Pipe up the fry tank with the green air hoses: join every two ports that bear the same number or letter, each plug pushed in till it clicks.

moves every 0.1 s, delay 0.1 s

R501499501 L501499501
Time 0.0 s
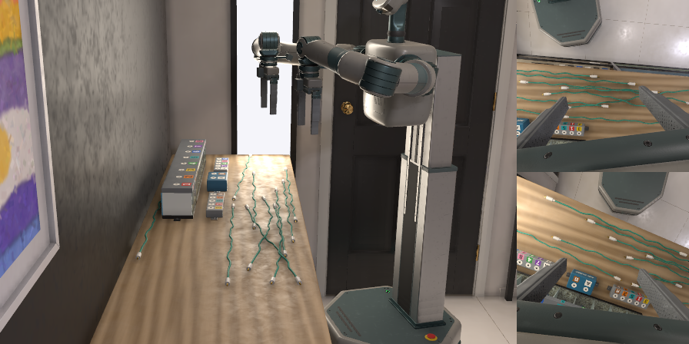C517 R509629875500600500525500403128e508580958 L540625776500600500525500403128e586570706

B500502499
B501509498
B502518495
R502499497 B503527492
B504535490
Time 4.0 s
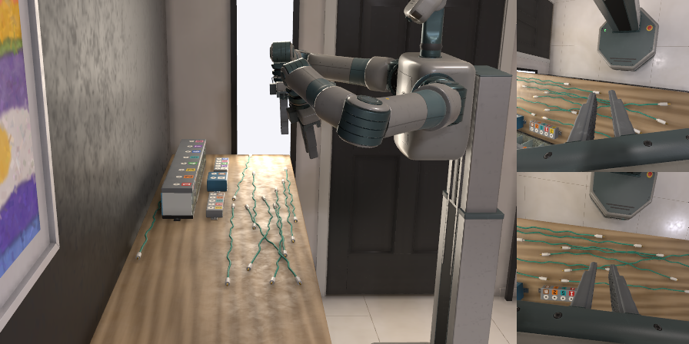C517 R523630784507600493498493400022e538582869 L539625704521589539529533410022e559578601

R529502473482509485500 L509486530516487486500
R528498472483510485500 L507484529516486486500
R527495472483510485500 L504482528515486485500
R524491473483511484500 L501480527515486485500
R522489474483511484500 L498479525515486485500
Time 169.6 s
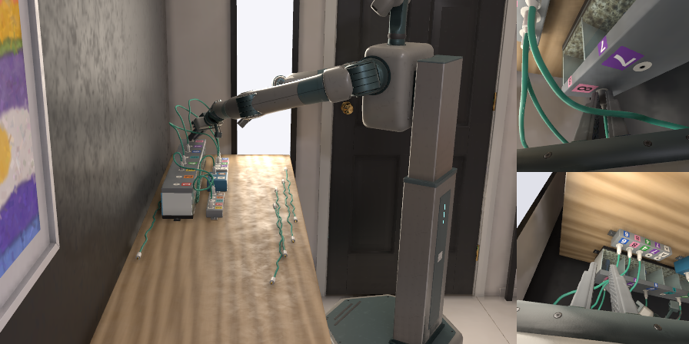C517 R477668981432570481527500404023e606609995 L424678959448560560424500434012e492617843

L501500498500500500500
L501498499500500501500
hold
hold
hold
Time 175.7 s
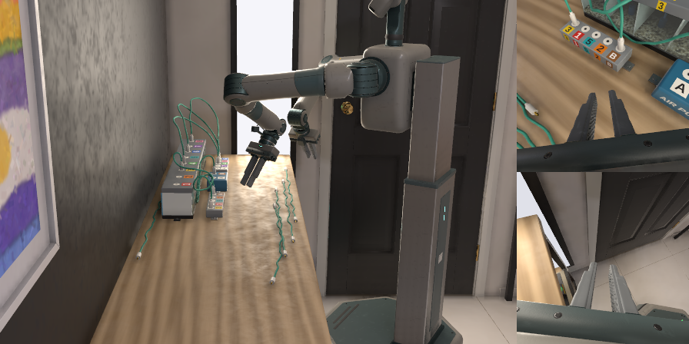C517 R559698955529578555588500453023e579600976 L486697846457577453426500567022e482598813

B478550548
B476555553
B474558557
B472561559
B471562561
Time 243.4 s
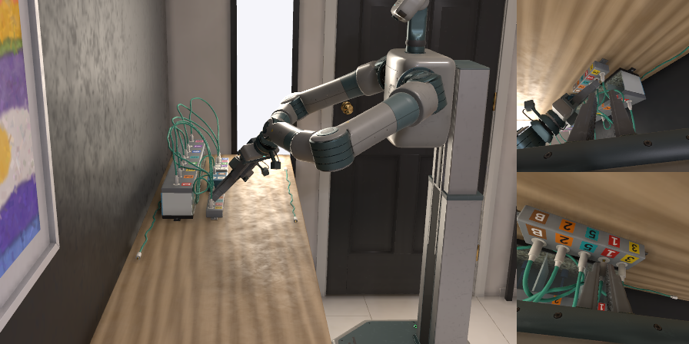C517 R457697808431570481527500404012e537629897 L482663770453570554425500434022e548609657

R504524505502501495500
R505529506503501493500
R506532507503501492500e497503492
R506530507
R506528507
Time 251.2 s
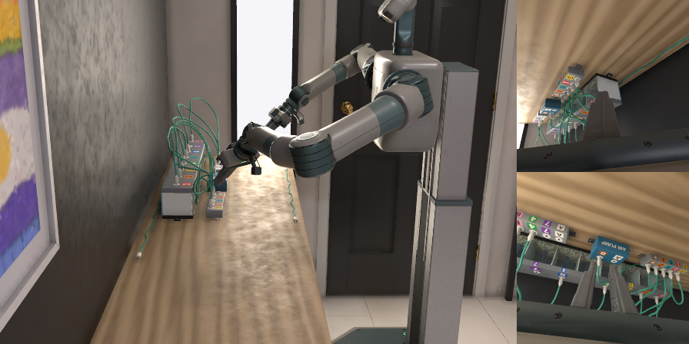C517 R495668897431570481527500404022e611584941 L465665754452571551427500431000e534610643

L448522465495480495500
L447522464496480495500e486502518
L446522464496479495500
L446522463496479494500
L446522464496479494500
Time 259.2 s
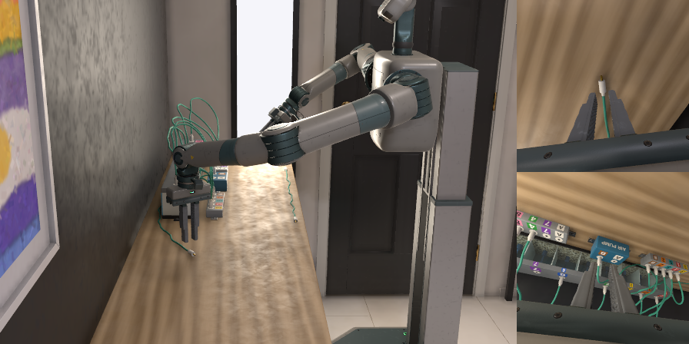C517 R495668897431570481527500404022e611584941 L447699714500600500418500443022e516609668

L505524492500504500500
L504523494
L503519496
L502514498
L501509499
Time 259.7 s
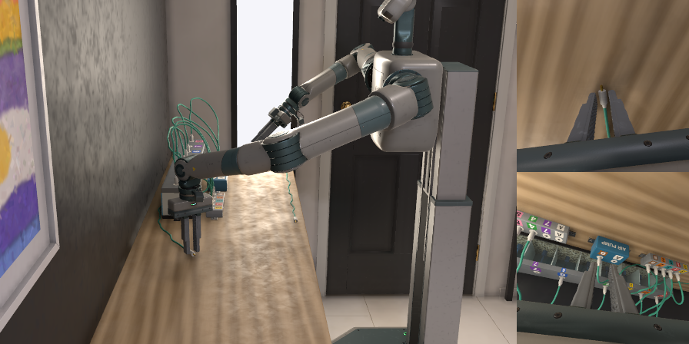C517 R494668897431570481527500404022e611584941 L449707712500600500416500446022e518614668

hold
L501502499
hold
hold
hold
L501499499500500500497
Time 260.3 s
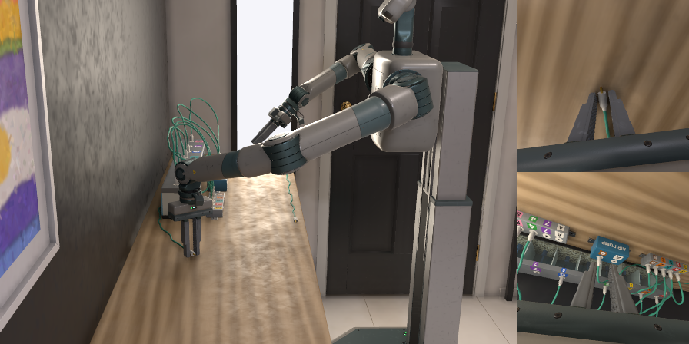C517 R495668897431570481527500404022e611584941 L449709712500600500416500446022e518616669

L501499499500500500496
L501499499500500500497
hold
L501499499500500500497
hold
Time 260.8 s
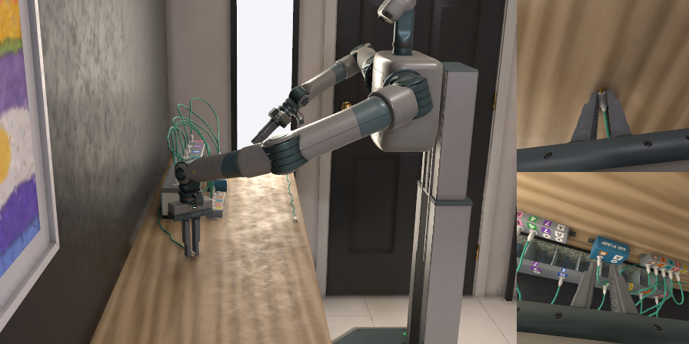C517 R495668897431570481527500404022e611584941 L449709711500600500416500446016e518616669

L501499499500500500497
hold
L501498499
L501495498e499494500
L501490497
L501482492
L502476487
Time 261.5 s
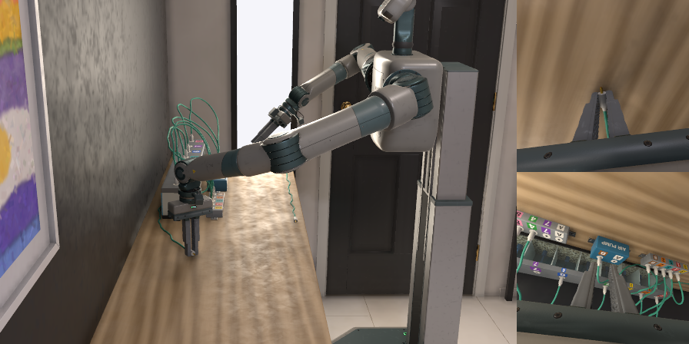C517 R494668897431570481527500404022e611584941 L448708711500600499416500446013e518614669

L502470479
L502469474
L501472474
L501477478
L501486486
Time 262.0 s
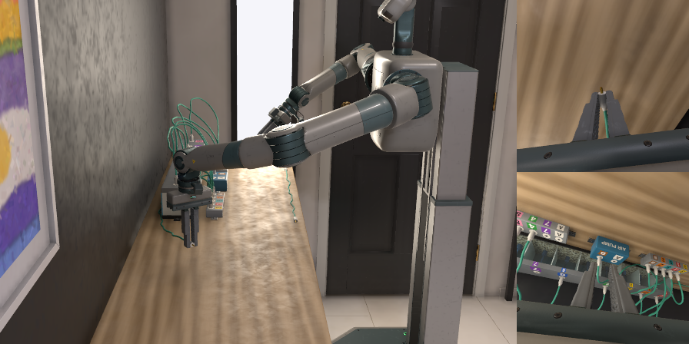C517 R495668897431570481527500404022e611584941 L449698704500600499416500446013e520608662

hold
hold
L501498499
hold
hold
B500502500
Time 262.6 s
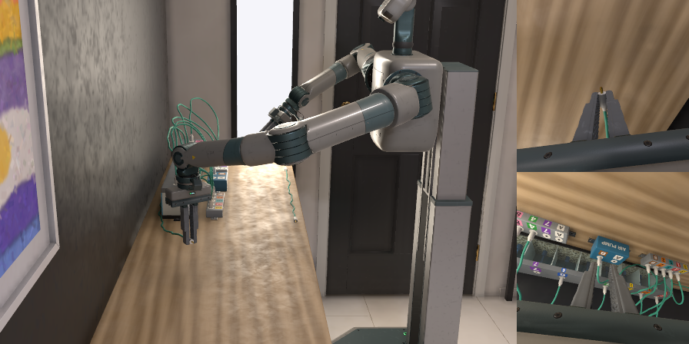C517 R494668897431570481527500404022e611584941 L449694700500600499416500446013e521607659

B500510500
B500520500
L501500496501500501500 B500531500
L501501495 B500541500
B500550500
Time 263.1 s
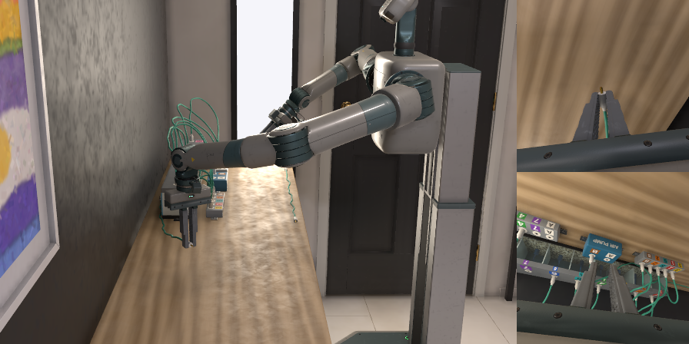C517 R495669888431570480527500404022e611584934 L449694691500600499416500446013e521607651

B500557500
B500562500
B500565500
B500567500
B500568500
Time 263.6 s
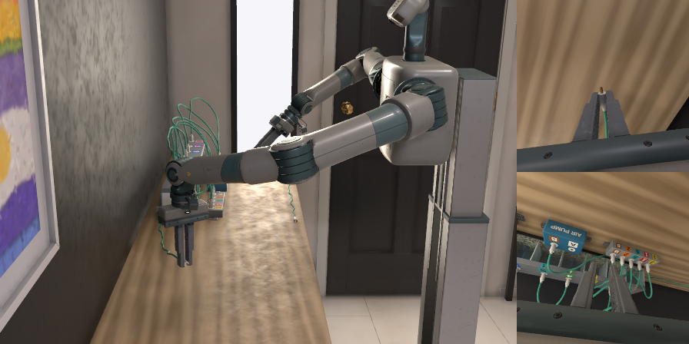C517 R495668855431570481527500404022e612584903 L449694658500600500416500446013e522607620

B499567500
B499563500
B500558501
B500552501
B500544500
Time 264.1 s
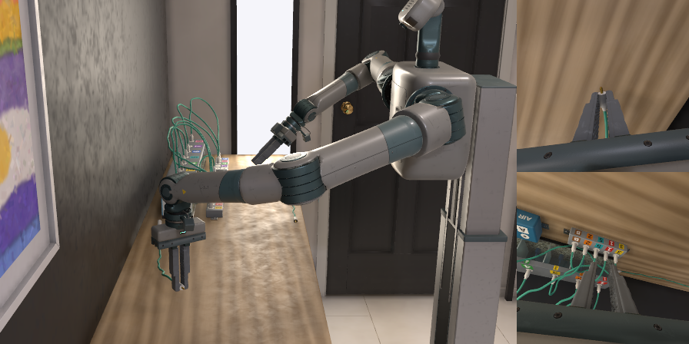C517 R496668820431570481527500404022e612584868 L450694623500600500416500446013e522607585

B500535499
B500525500
B500514500
hold
hold
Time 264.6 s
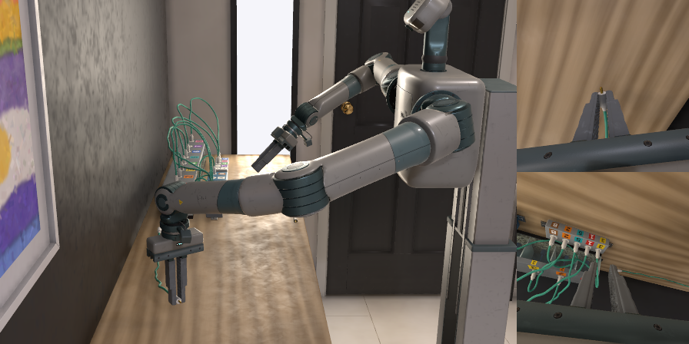C517 R496668805431570481527500404022e613584851 L450695609500600500416500446013e523607568

hold
hold
hold
hold
hold
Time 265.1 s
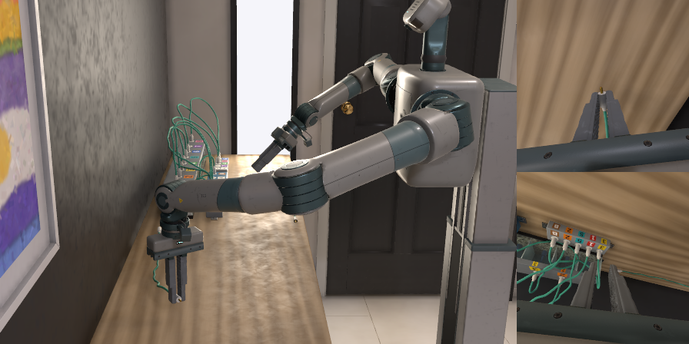C517 R496668807431570481527500404022e613584851 L450694610500600500416500446013e522607568

hold
hold
hold
hold
L508500499499500500500
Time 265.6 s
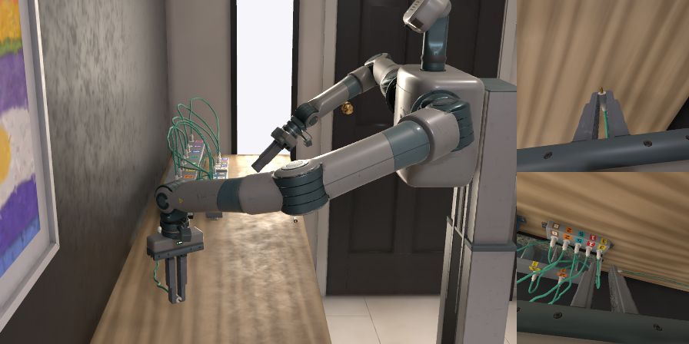C517 R496668807431570481527500404022e613584851 L450694610500600500416500446013e522607568

L518501499498501499500
L534503500496502497500
L549504500494503496500
L560505501492503495500
L567505501491504495500e511497483
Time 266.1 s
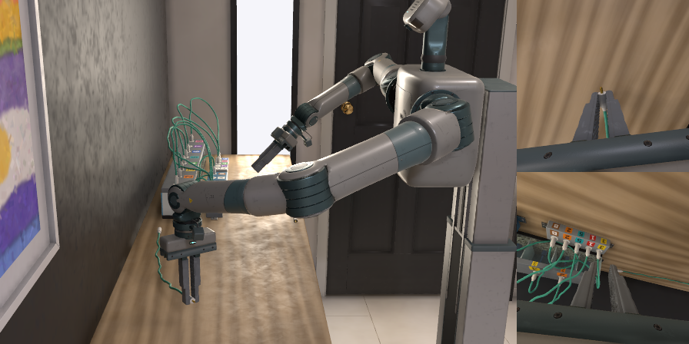C517 R496668807431570481527500404022e613584851 L461695610502600495415499448013e525607565

L569506501491504494500
L569506501491504494500
L566508501492503494500
L560510500493503495500
L550513500495502496500
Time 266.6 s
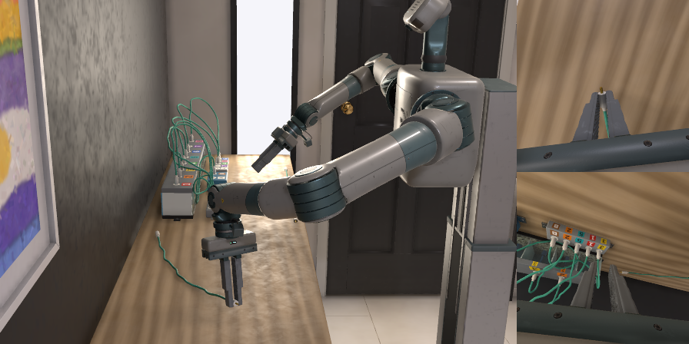C517 R496668807431570481527500404022e613584851 L488698611509598482412499452013e530607558

L541517501
L532520501
L526520501
L521518500
L516513500e502506500
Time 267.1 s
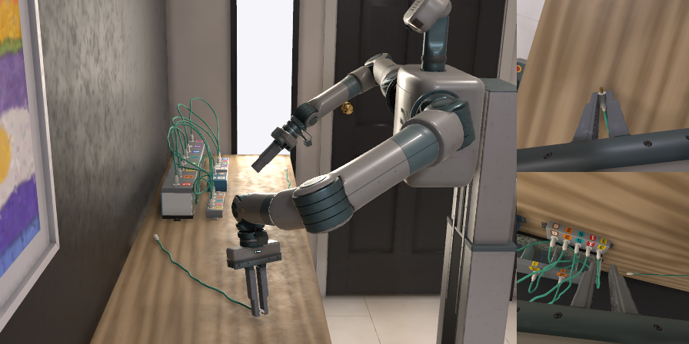C517 R496668807431570481527500404022e613584851 L502706612511597479411500454013e533611556

L510508500
hold
hold
hold
hold
R496506499503500497500
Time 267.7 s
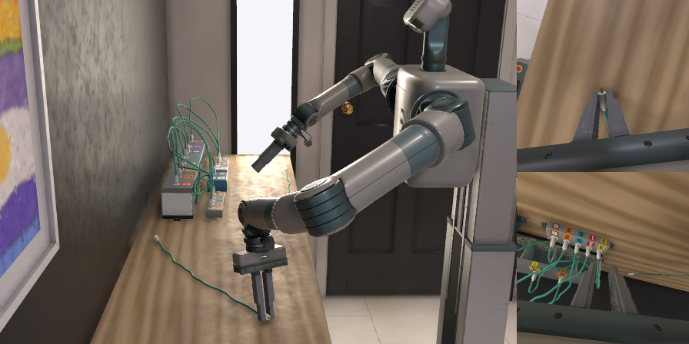C517 R496668807431570481527500404022e613584851 L505708612511597479411500454013e534613555

R491513499506500494500
R485524498510499489500
R484529497514499486500
R489526494516498483500
R497517491517497481500
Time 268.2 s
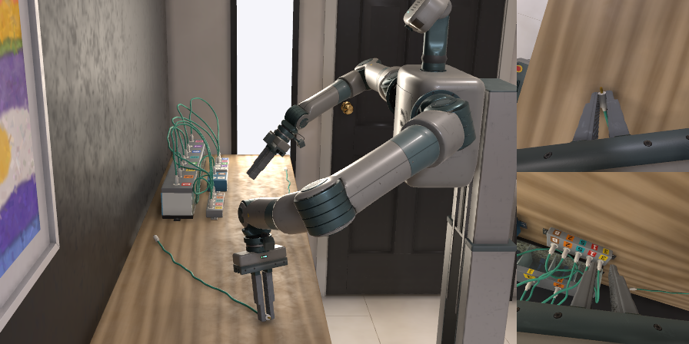C517 R491676806440579489528508404022e603589850 L505708612511597479411500454013e534613555

R503508488516496480500
R507504484515496480500
R507501481515495480500
R507501479514494479500 L501500499
R506500477514493479500
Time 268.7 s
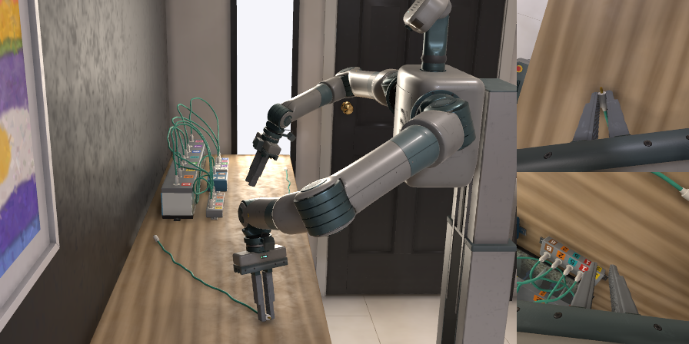C517 R492680801464593505538519409022e585596847 L505708612511597479411500454013e534613555

R507500475513492479500e440509477
R507499474512492479500
R507499473512491479500
R507498472511491479500
R507498471511490479500
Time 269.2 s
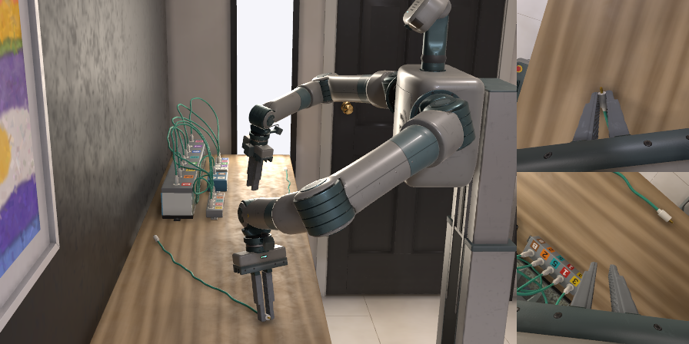C517 R494681791491598519554521418022e563600838 L505708612511597479411500454013e534613555

R506497471510489479500
R506497470510489479500
R503493470510489479500e446500456
R500488470509489479500e445490452
R497479470509488479500e446477450
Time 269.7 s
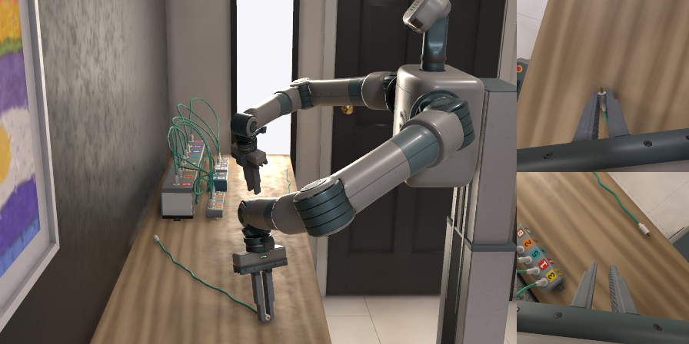C517 R496680779515593533570514430022e541602824 L505708612511597479411500454013e534613555

R495473471508488480500e450467450
R496472476507489483500e458466454
R497475482506492487500e467469460
R500483489504495492500e481480475
Re490491486
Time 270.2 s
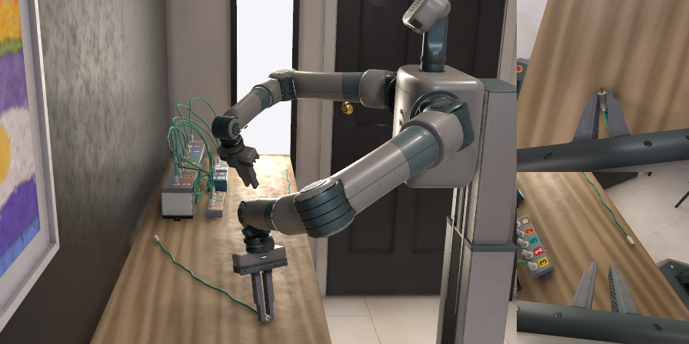C517 R494671769531583546582502443022e523591805 L505708612511597479411500454013e534613555

hold
hold
hold
hold
R494501500500498500500e495494493 L501500500500500500509
R485505501499495500500e491489487
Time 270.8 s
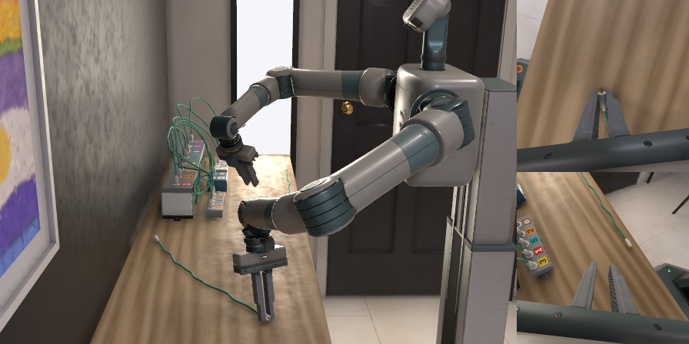C517 R495669769532582548583500444022e521588802 L505708612511597479411500454013e534612555

R470510501499491500500e486483477
R456514502499487501500e483487471 L500497500
R445518503499483501500e482498468 L500493501499501500500
R440520503498481502500e482507468 L499487502498502499500
R437521503498480502500 L497473506496504498500
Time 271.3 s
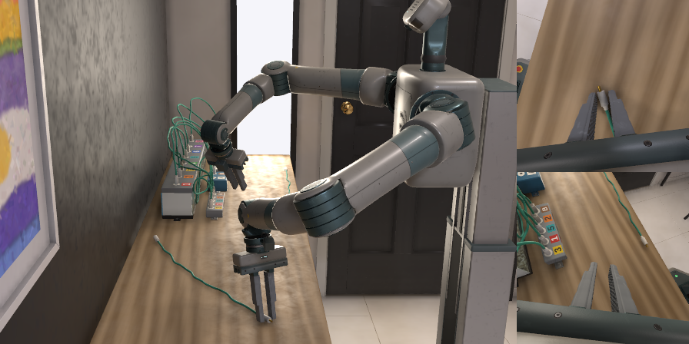C517 R482674769526582550589500455022e516584794 L505708612511597479411500454022e534613555

R437522503498480502500 L494462508495505498500
R436522503498480502500 L492454512493506497500
R437523503498479501500 L490453515493507497500
R440524503498479501500 L485460523492507497500
R444528503498479501500 L478471531492507497500
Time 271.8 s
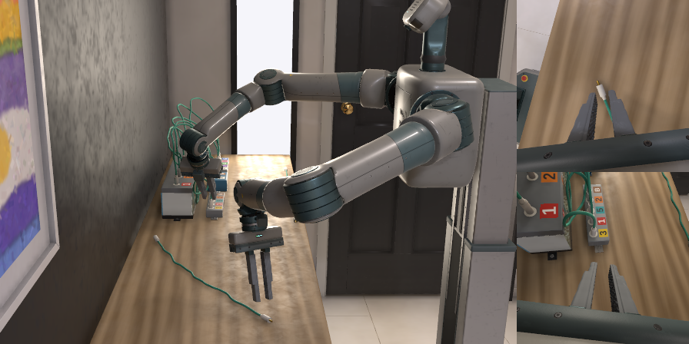C517 R456683770512584553598499480022e510590782 L503694616512595471408500460022e528606560

R449530502498480502500 L472484541492507497500e464493561
R455532502498481502500 L468494547492507497500
R466527501499484502500 L467503549492507498500
R476520501499489501500 L469511547492507498500
R487511500500493501500 L473520541492507498500
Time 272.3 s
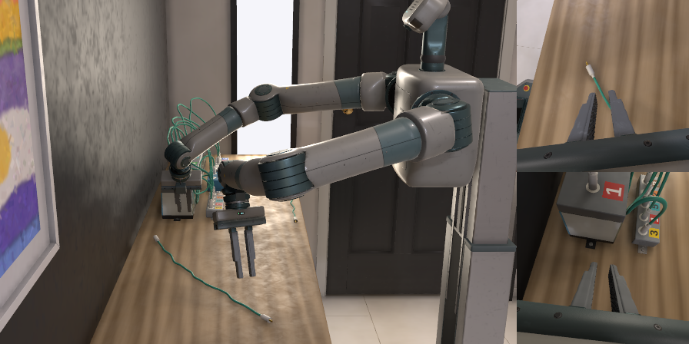C517 R436695770497586552600499506022e508601770 L491688631513591460405500469022e514603583

L476526535493507499500
L482525527494506500500
L488519519496504500500
L493511510
hold
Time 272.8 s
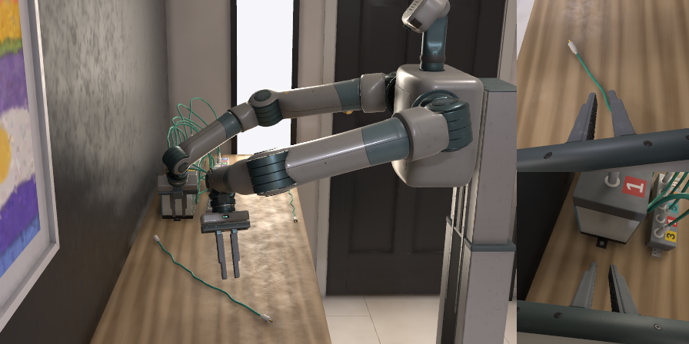C517 R432698770494586551599500512022e507604768 L481697645512586450403500477022e509609606

hold
hold
hold
B500500501
B498497510
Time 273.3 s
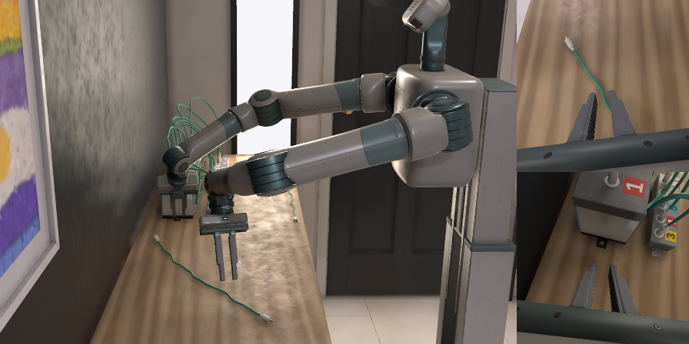C517 R432698770494586551599500512022e507604768 L480698646512586450402500478022e509610608

B495491527
B491484545
B489480556
B489479560
B490480555
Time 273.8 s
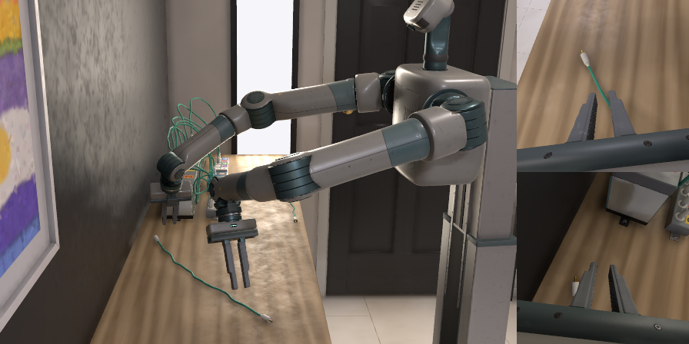C517 R425698749486586550597500526022e501603759 L491698632519586452407500464022e522610600

L500500500500501500500 B492484544
B495491528
hold
hold
hold
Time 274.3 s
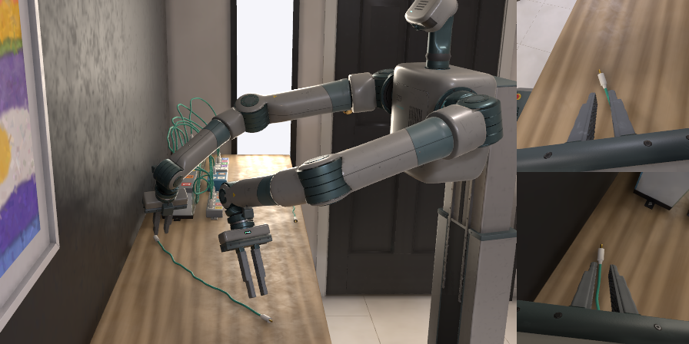C517 R422698731481585548593500537022e496604747 L500698623523586454411500455022e537610594

hold
hold
hold
hold
hold
